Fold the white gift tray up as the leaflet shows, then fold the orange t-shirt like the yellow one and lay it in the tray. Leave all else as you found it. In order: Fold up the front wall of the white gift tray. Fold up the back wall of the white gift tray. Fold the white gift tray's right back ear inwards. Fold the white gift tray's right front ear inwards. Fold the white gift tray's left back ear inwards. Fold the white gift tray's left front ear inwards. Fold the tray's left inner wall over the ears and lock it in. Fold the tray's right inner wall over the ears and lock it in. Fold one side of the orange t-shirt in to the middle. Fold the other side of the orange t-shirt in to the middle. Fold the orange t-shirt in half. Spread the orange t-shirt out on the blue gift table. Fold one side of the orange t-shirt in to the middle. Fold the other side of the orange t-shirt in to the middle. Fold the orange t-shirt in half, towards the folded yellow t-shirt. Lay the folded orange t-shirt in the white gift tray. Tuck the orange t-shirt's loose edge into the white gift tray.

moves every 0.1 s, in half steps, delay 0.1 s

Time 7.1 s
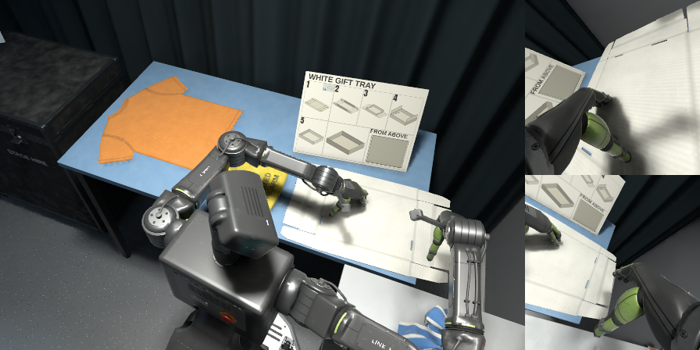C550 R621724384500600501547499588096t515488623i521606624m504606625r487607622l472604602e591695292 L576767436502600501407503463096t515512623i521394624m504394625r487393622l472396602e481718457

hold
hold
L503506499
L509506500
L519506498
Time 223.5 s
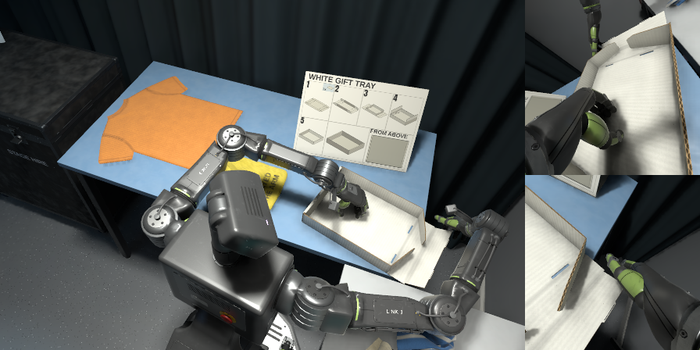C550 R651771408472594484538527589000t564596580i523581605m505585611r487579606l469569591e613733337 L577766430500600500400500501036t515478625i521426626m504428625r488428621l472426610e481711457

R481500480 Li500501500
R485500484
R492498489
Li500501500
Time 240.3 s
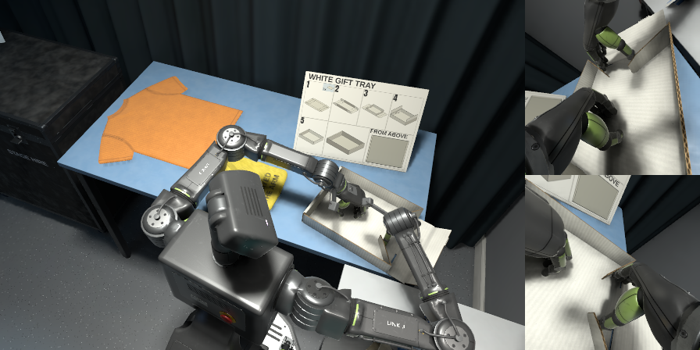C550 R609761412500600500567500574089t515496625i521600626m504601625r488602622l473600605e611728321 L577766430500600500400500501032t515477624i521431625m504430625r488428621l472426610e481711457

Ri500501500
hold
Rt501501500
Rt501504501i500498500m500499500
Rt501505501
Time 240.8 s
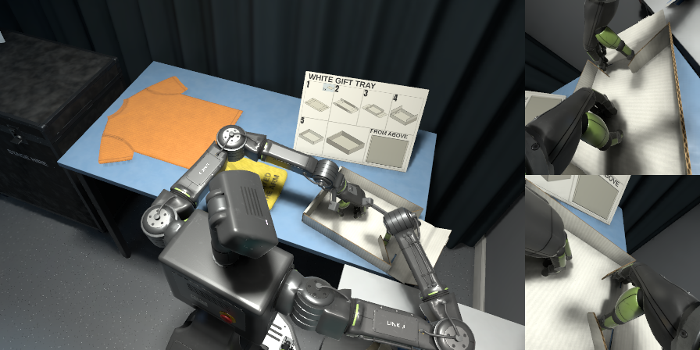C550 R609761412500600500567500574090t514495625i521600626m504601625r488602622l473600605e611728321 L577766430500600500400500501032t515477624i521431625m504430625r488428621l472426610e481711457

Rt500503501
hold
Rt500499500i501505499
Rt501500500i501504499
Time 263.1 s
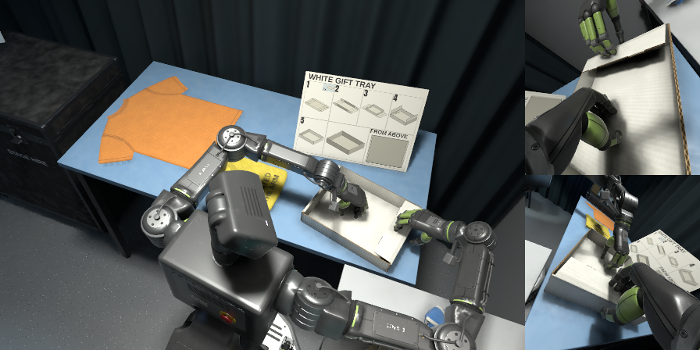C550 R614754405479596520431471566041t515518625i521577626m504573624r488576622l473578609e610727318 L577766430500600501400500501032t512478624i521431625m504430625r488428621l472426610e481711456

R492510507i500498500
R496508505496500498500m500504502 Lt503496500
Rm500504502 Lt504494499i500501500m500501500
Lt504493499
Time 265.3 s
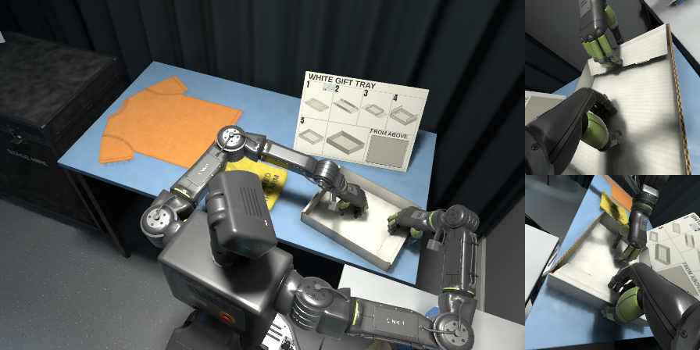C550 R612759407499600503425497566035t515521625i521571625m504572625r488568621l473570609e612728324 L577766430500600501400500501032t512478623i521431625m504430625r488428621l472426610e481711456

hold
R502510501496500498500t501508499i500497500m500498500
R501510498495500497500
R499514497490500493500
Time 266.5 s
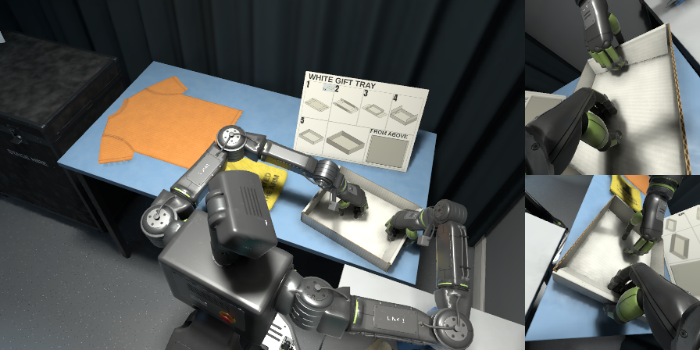C550 R613763405512599491426515566026t514527623i521567624m504570625r487568621l473567609e612728327 L577766430500600501400500501032t512478623i521431625m504430625r488428621l472426610e481711456

Rt501509498i500497499m500497499r500499500l500499500
Rt501506499i500498500
Rt502510498i500496499m500496499r500498500l500499500
Rt502513497i500495499
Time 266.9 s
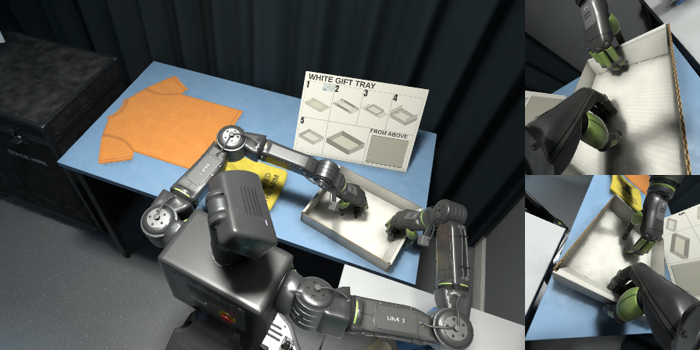C550 R613763405512599491426515566025t514528624i521566625m504569625r487568621l473567609e612728327 L577766430500600501400500501032t512478623i521431625m504430625r488428621l472426610e481711456

R503504499499500502500t502514497i500494499m500495499r500497499l500499500
R506504496t502515496
R506504496t502516496i499493499m500495499r501497499l500499500
R506504496499500502500t502516495i499491497m500493498l500499500
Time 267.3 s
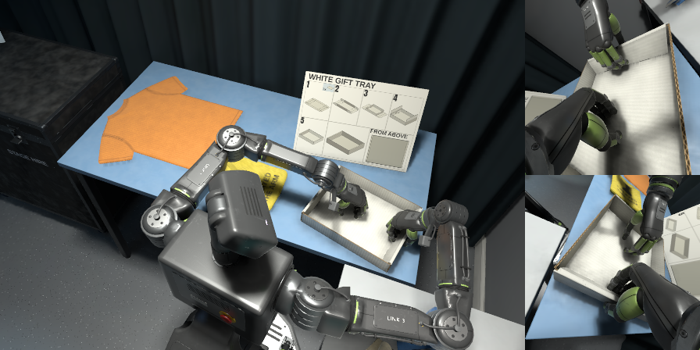C550 R613763405511599491426514565022t515530624i521565625m504569625r487567621l473566609e612728327 L577766430500600500400500501032t512478623i521431625m504430625r488428621l472426610e481711457

Rt502517495i499490497m500492498l500498500
R505504498500502500500t502518495i500489497m500491498
Rt502518494m500491497r500496499
R505504498502502501500t502519494i500488497
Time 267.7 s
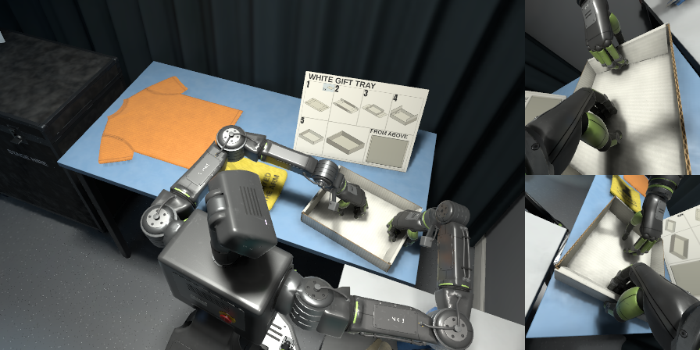C550 R613763405510599492425513565021t515531623i521565625m504569625r488567621l472564609e612728326 L577766430501600500400501501032t512478623i521431625m504430625r488428621l472426610e481711456

R506504496503500504500t503521493i499487496m501489497l500499500
R506504496504500506500t503522492i499487496r500496499
R506504496507502510500t503523492i499486496m501489497r500496499
R506504496508502511500t503523491i500485495m500489496
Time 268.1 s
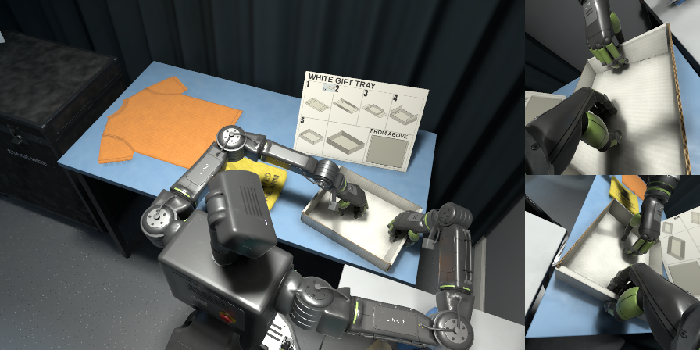C550 R614763405507600494425509565019t515532623i521565625m504568626r488567621l472563609e612728325 L577766430500600500400500501032t512478623i521431625m504430625r488428621l472426610e481711456

R506504496508502511500t503524491i500484495m500488496r500495499l500499500
R506504496508502511500t503525490i499483494m500488495l500497499
R506504496509502513500
R506504496509502513500t504526489i499482493m500488495r501494498l501497499
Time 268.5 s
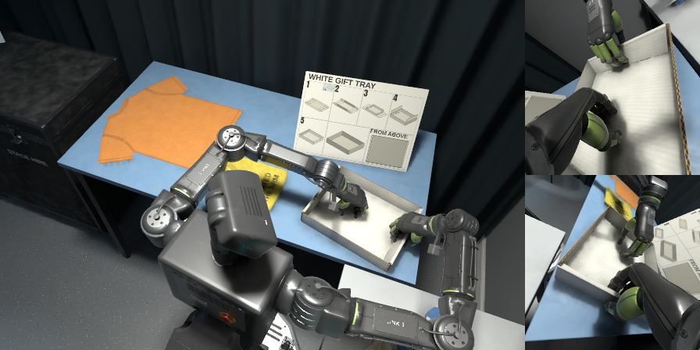C550 R614763404499600501425498566017t514534623i521564625m504567626r487567621l472563609e611729322 L577766430500600500400500501032t512478623i521431625m504430625r488428621l472426610e481711456

R505504498508502511500
R505504498506502507500t504527488i500481493r501493498
R505504498505502504500t504528488m501488495
hold
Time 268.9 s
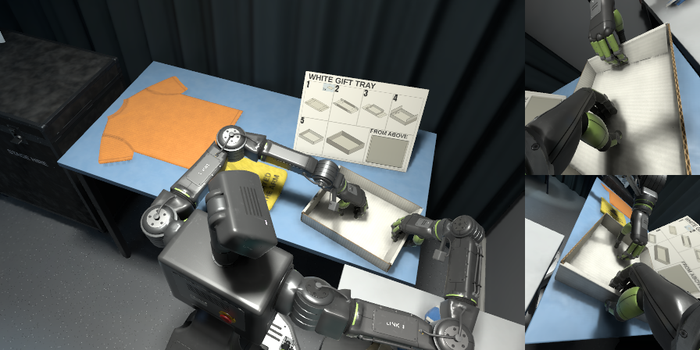C550 R614763404492599507425489565016t514534623i521564625m504566625r488566621l472564609e611729321 L577766430500600500400500501032t512478623i521431625m504430625r488428621l472426610e481711456

hold
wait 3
R503504499501502503500
R505502498503502504500
R505500498504502506500
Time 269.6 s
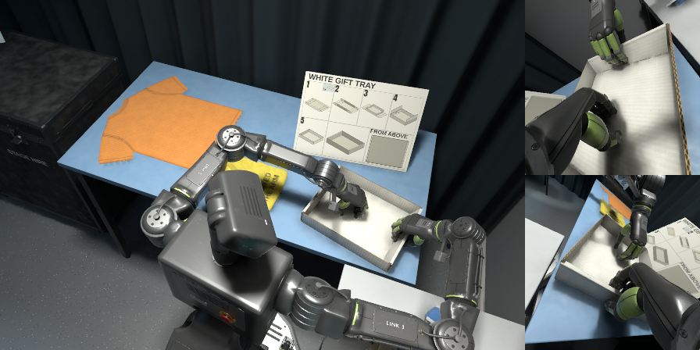C550 R614763404491599509425487565015t514534623i522564625m505566625r488566621l473564609e611729320 L577766430501600500400500501032t512478623i521431625m504430625r488428621l472426610e481711456

R506498496507504508500
R506496496508504511500
R508494497508502511500
R507494499506502507500
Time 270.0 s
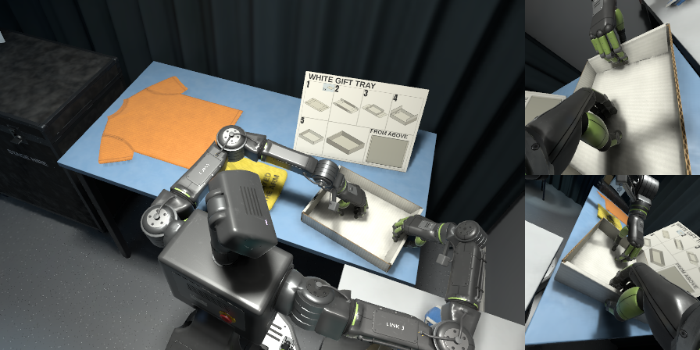C550 R614762404485598513426481564015t514534623i522563625m505565625r488566621l473564609e611729319 L577766430501600500400501501032t512478623i521431625m504430625r488428621l472426610e481711456

R504494500505504504500
Rt505527488
hold
R504494500502502501500
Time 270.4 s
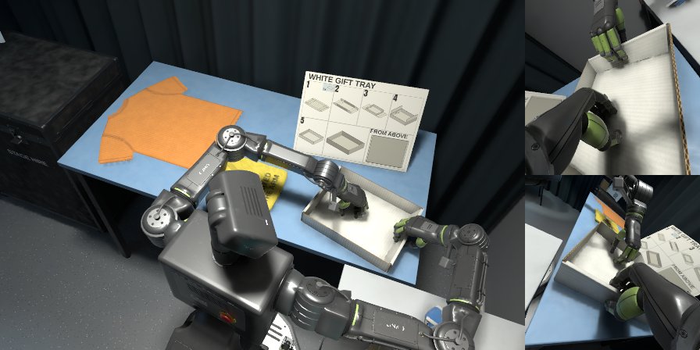C550 R614762404482597515426476563014t514534623i522563625m505564625r488565621l473564609e611729318 L577766430501600500400501501031t512476623i521431625m504430625r488428621l472426610e481711457

Lt503495500i500501500
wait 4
Lt503496500
hold
Li499501500
hold
Rt504521492i499487495m500492497r500495499l500497499
Rt501507498i499495499m500497499r500498500l500499500
Rt500499500i500501500m500501500r500501500l500501500
Rt500497500i500503500m500503500r500503500l500503500
Rt500495500i500505500m500505500r500505499l500504500
R504498500t501492500i500506499m500506499r500506499l500506500
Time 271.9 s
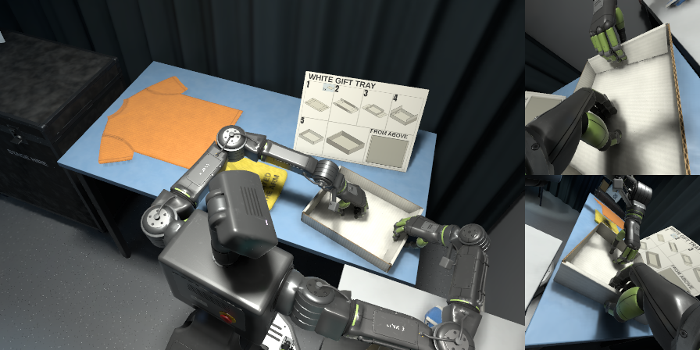C550 R614762404481597516427476564022t514531623i522567625m505568626r488569622l473567609e611729318 L577766430501600500400501502030t512476623i521431625m504430625r488428621l472426610e481711457

Rt501492501i499505500r500505500l500507500
Rt501495501i499503500m499503500r500504500l500504500
Rm499501500
hold
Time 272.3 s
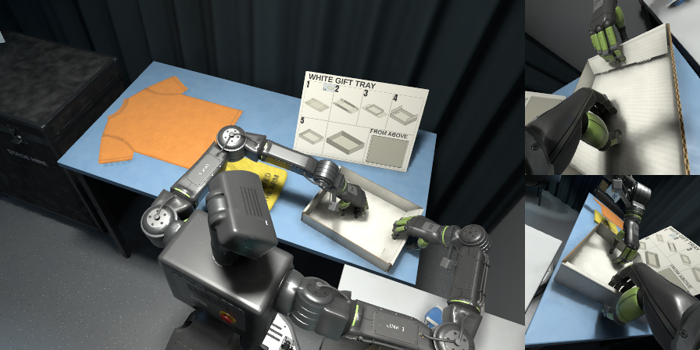C550 R615761403482597516427475564036t515523624i521574625m504575625r488575621l473573609e610729318 L577766430501600500400501502030t512476623i521431625m504430625r488428621l472426610e481711457

Rm500499500r500499500
R501502503497500496500m500498500r500498500
R497504505493500492500i500498500m500497500
R494506508487500485500i500497500
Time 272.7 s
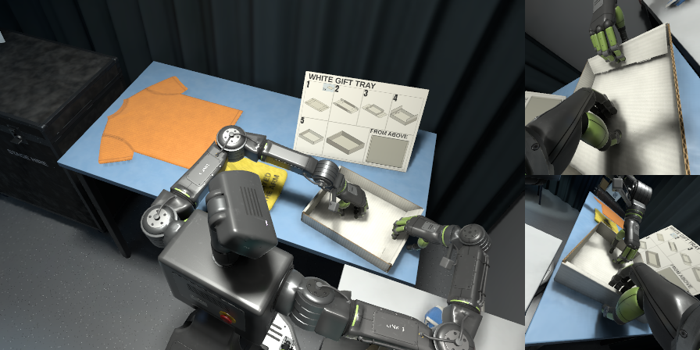C550 R615762403483597515427477564037t515523624i521574625m504575625r488575621l473573609e610729318 L577766430501600500400501501030t512476623i521431625m504430625r488428621l472426610e481711457

R491506509483500481500m500497500r500498500
R491508509480500477500m500497500
R491508509478500476500i500498500
R490508511478500476500r500501500
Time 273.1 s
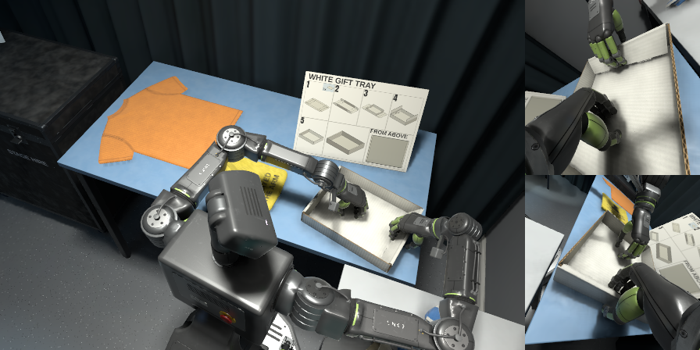C550 R614763404498600503425497566035t515523624i521572625m504573625r488573621l473573609e611729321 L577766430501600500400501502030t512476623i521431625m504430625r488428621l472426610e481711457

R491506509481500480500m500498500r500499500
R492504507485500484500
R496504505492500489500
R498502504496500494500
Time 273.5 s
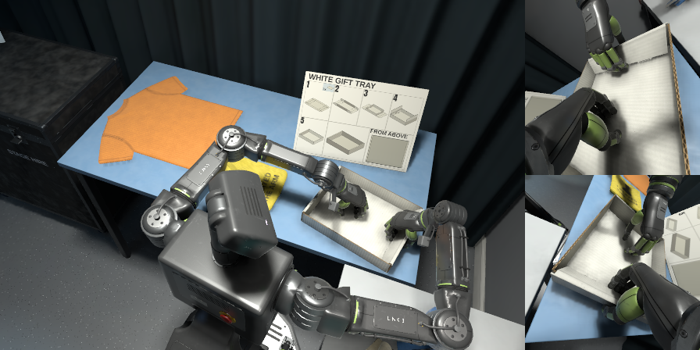C550 R612764405512599490426515566033t515523624i521571625m504571625r488572621l473573609e612729327 L577766430501600500400501502030t512476623i521431625m504430625r488428621l472426610e481711457

hold
Rm500500501
hold
Ri500495500r500496500l500496500
hold
R502502501t500506499i500497499m500497499r500494500l500495500
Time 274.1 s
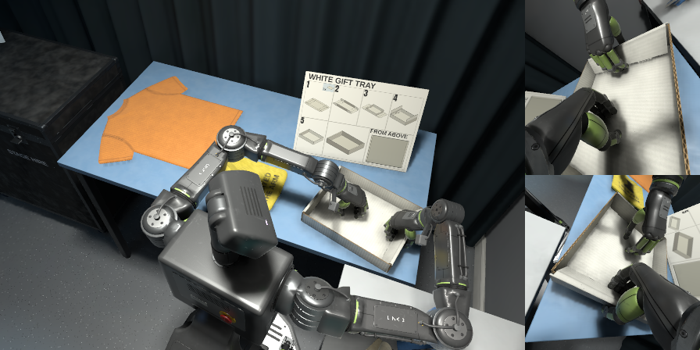C550 R612764406513599489426517565033t515522624i521569626m504572626r488570621l473571609e612729327 L577766430501600500400501502030t512476623i521431625m504430625r488428621l472426610e481711457

Rt501521495i500492498m500493498r500496500
Rt503533488i499485495m500490496r500497499
Rt504534487i499484495m500491497r500495498
R496498505t504532487i499485495m500492498r500494498l500497500
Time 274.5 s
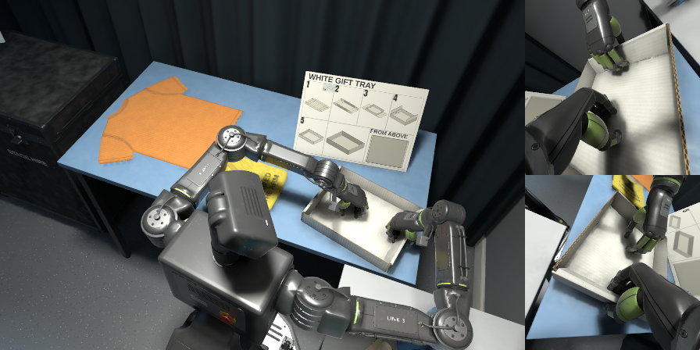C550 R613764405513598489427517566022t515529623i521564624m504567624r488567621l473568609e612729327 L577766430500600500400500502031t512476623i521431624m504430625r488428621l472426610e481711457

R497498505m501491498r500495499
R498498504
R501498503
R502498501r501495499
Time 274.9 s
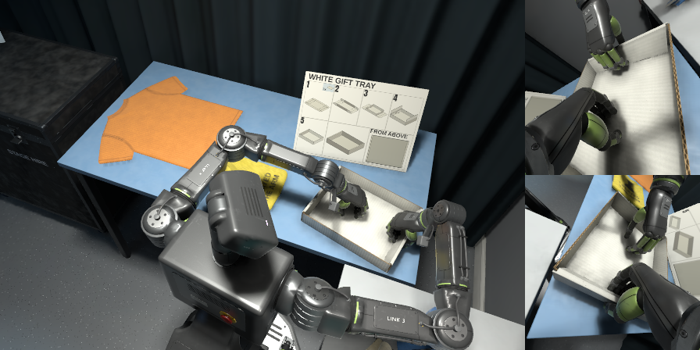C550 R613764405513599489426517565020t515530623i520563624m504566625r487566621l473565609e612729327 L577766430501600500400501502031t512476623i521431624m504430625r488428621l472426610e481711457

R502498501
hold
hold
hold
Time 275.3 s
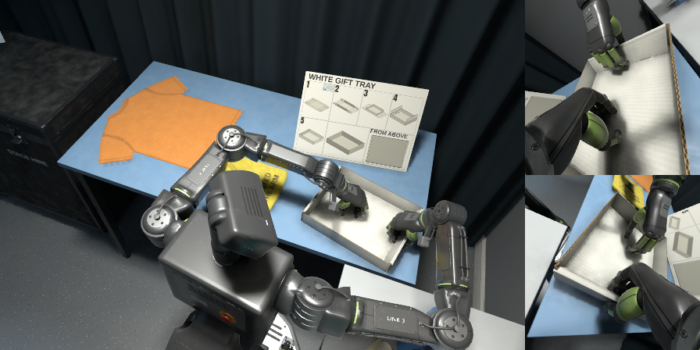C550 R613764405513599489426517565019t515531623i520564624m504566625r488566621l473565609e612729327 L577766430501600500400501501030t512476623i521431624m504430625r488428621l472426610e481711457

hold
Rr500494498
hold
hold
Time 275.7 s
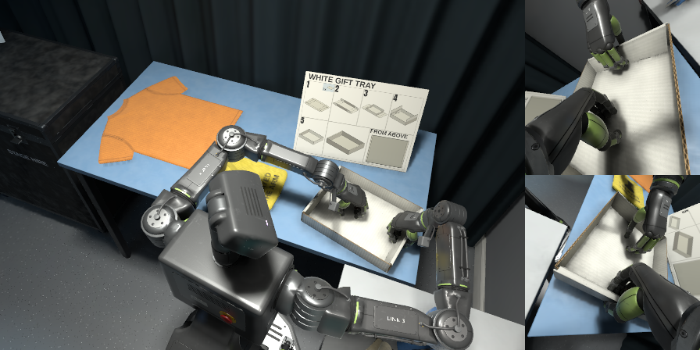C550 R614764405513599489426517565019t515531623i520563624m504566625r488566621l473565609e612729327 L577766430501600500400501501030t512476623i521431624m504430625r488428621l472426610e481711457

hold
hold
hold
hold
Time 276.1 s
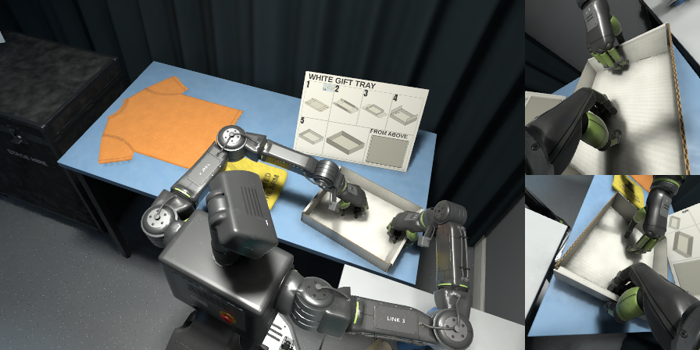C550 R614764404513599489426517565018t515531623i520563624m504566625r488565621l473565609e612729327 L577766430501600500400501501031t512476623i521431624m504430625r488428621l472426610e481711457

hold
hold
hold
R502498501499500502500
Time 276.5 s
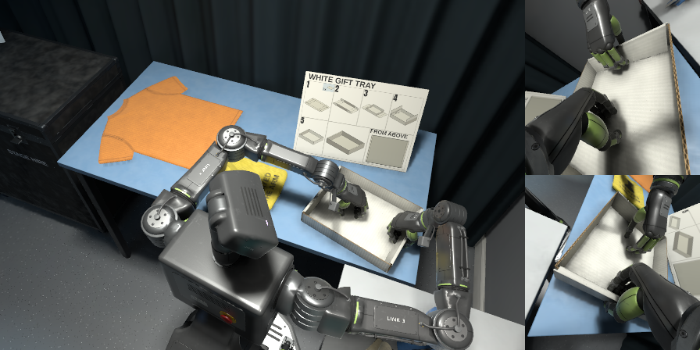C550 R614764404513599489426517565018t515531623i520563624m504565625r488565621l473565609e612729327 L577766430501600500400501501031t512476623i521431624m504430625r488428621l472426610e481711457

R503498499501500503500
R505496498505502504500
R508496497507502508500t503530487i500483494m500489496r500494498l499497500
R508496497509500509500
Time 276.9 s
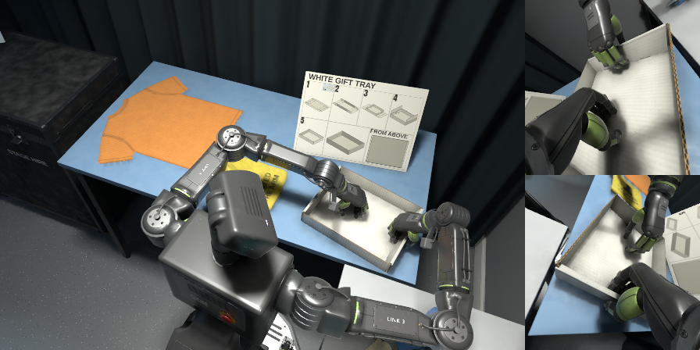C550 R614764404510599492426513566016t516534622i520563624m504566625r488565621l473565609e612729326 L577766430501600500400501502030t512476623i521431624m504430625r488428621l472426610e481711457

R506496496509502509500t503527489i500482494m500488496l500497500
R505496498508502511500i499482494m500488496r501493498l501497499
R503496499508500511500
R503496499509502509500t502525489i499483494m500489496r501494498l501496499
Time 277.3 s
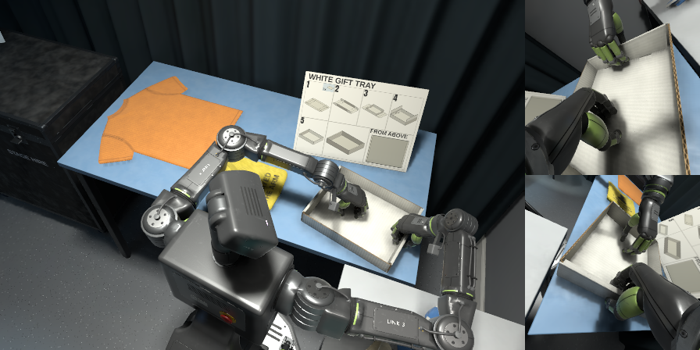C550 R615764403502600498425503566007t516538622i520560624m504562625r488563620l473562609e612729323 L577766430501600500400501501030t512476623i521431624m504431625r488428621l472426610e481711457

R502494501509502509500
R501496503508502511500t502525489i500485494m501491497r500499500
R502496501508502511500i500484493
R502496501506500505500t503526488i500484494l500496499
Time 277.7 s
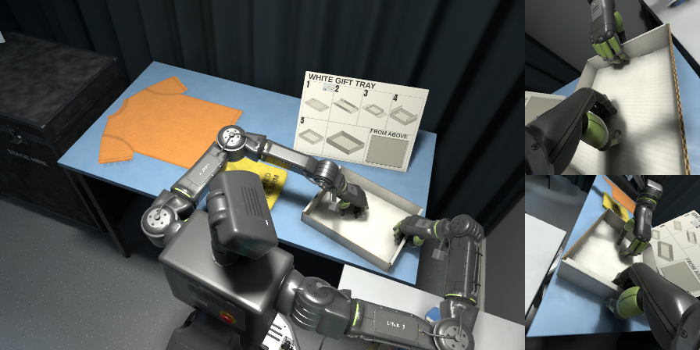C550 R615764403495600504425493566004t516539622i520557624m504559625r488562620l473562609e611729321 L577766430501600500400501501030t512476623i521431624m504431625r488428621l472426610e481711457

R499498502505500504500m500491496r500497499
R499498502
hold
hold
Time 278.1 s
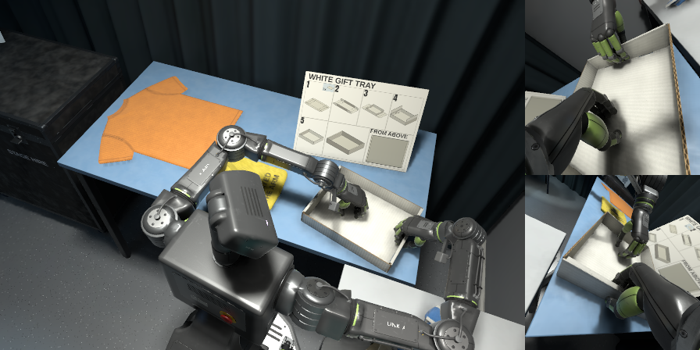C550 R615764403492599507425489565004t516539622i522557625m504559625r488561620l473563609e611729320 L577766430501600500400501501030t512476623i521431624m504431625r488428621l472426610e481711457

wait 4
Rt502525488r500497499l501495499
hold
R499496502
hold
hold
R498496504499502497500
R498498504497502496500
R496500503494502493500e501490498
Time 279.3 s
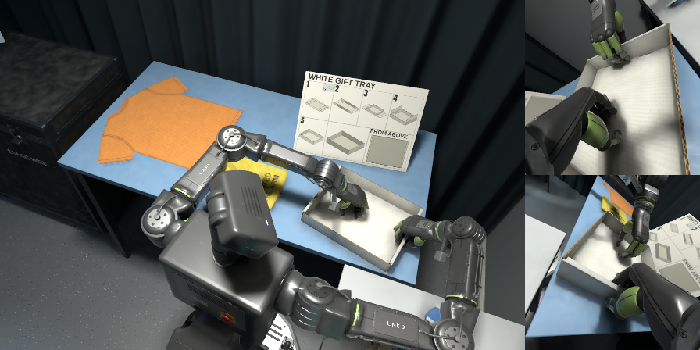C550 R615764403493600506425491565004t516539622i522557625m504559625r488561620l473562609e611729321 L577766430501600500400501501031t512476623i521431624m504431625r488428621l472426610e481711457

R496500503492502489500
R496502505490500489500
R496504505488500488500
R496506503489500486500
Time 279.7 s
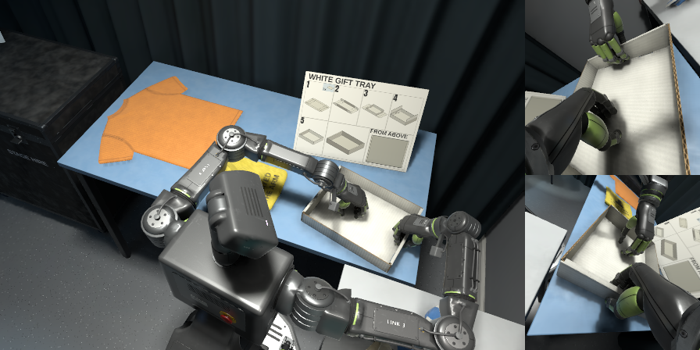C550 R615764403501600499425501566004t516539623i522557625m504559625r488561620l473561609e612728322 L577766430501600500400501501030t512476623i521431624m504431625r488428621l472426610e481711457

R498508504490502489500
R498508504493502492500
R499508502494500495500
R499508502
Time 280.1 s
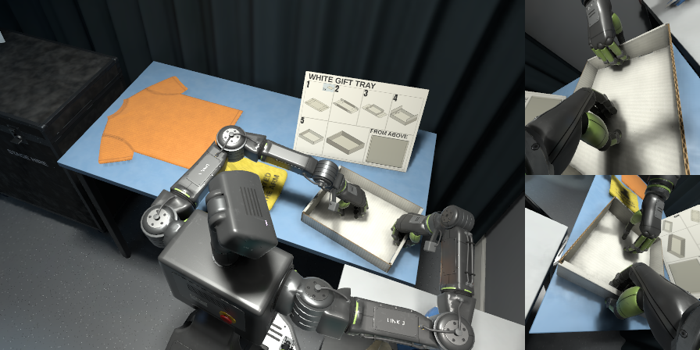C550 R615764404508599494425510566004t516538623i522556625m504558625r488560620l473560609e612728324 L577766430501600500400501501030t512476623i521431625m504431625r488428621l472426610e481711457

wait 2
R499506502t500514495i499493497m500496498l500499500
R499504502t500501500i500499500m500499500r500499500l501500500
R499502502t500498500i500502500m500502500r500502500l500502500
R499500502t500497500i500504500m500504500r500505500l500503500
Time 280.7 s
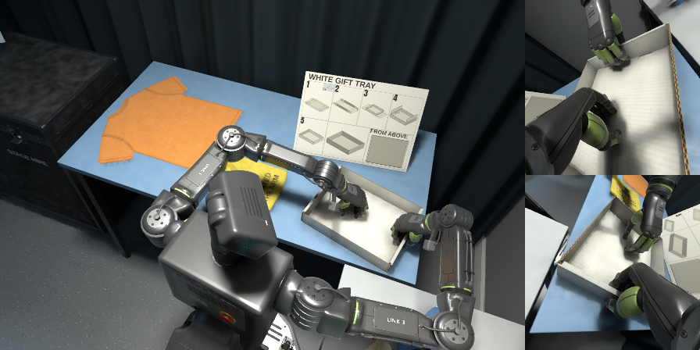C550 R615764404509599493425511566006t515537623i522557625m504559625r488560620l473559609e612728325 L577766430501600500400501501030t512476623i521431625m504431625r488428621l472426610e481711457

R501498503t500495500i500507500m500506500r500506500l499507500
Rt500493500i500507500m500505500r500505501l499506500
Rt500495501r500501501
Ri499502501r500500501l500502500
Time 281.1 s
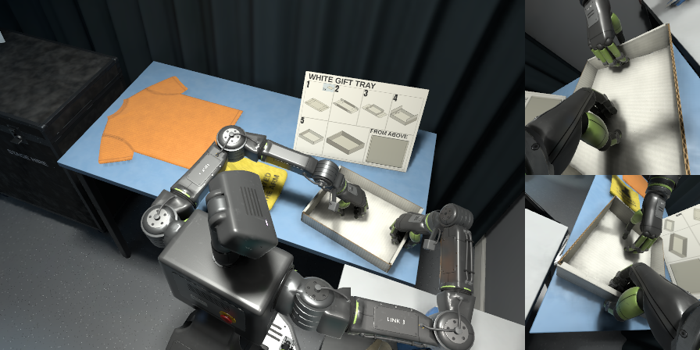C550 R615764404509599492425511566018t515531623i522563625m504564625r488566620l473566609e612728325 L577766430501600500400501501030t512476623i521431624m504431625r488428621l472426610e481711457

hold
hold
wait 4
R500502500
hold
